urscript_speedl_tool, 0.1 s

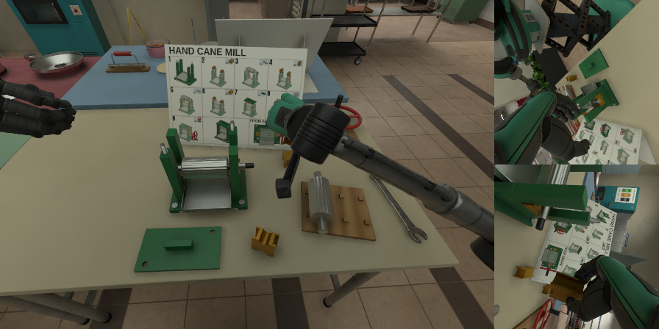R 115 307 401, 54 58 61, -76 3 65, 23, tips 16 28 124, 21 67 126, 4 64 125, -12 58 121, -27 61 109. L -324 206 314, 39 58 71, -63 -40 67, 46, tips 14 -17 125, 21 -77 126, 3 -77 125, -12 -78 122, -28 -80 109. Base. Head -3 40. Camera 1295, 0 74 68, 100 -1 0

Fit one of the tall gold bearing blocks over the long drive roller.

speedl(in_tool([-0.041, 0.049, -0.144, -0.59, -0.08, -0.39]), a=5) # right
rq_move(235) # right
set_thumb([0.000, 0.000, 0.000]) # right
set_index([0.000, 0.000, 0.000]) # right
set_middle([0.000, 0.000, 0.000]) # right
set_ring([0.000, 0.000, 0.000]) # right
set_little([0.000, 0.000, 0.000]) # right
speedl(in_tool([0.000, 0.000, 0.000, 0.00, 0.00, 0.00]), a=5) # left
rq_move(134) # left
set_thumb([0.000, 0.000, 0.000]) # left
set_index([0.000, 0.000, 0.000]) # left
set_middle([0.000, 0.000, 0.000]) # left
set_ring([0.000, 0.000, 0.000]) # left
set_little([0.000, 0.000, 0.000]) # left
set_base([0.000, 0.000, 0.00])
set_head([0.00, 0.00])
